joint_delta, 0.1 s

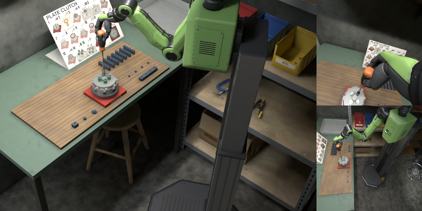R joints 19 13 123 -103 46, 531 -232 1184, 18 22 -96, 77 -64 0, 23, tips 16 26 124, 24 65 126, 6 63 125, -11 43 56. Torso joints 928. Base. Camera -8 1325 2317, 12 -72 -69, -98 -20 4

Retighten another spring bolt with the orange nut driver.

R501500498501500485t502520494i498487496m500491496r500500500 B500500500
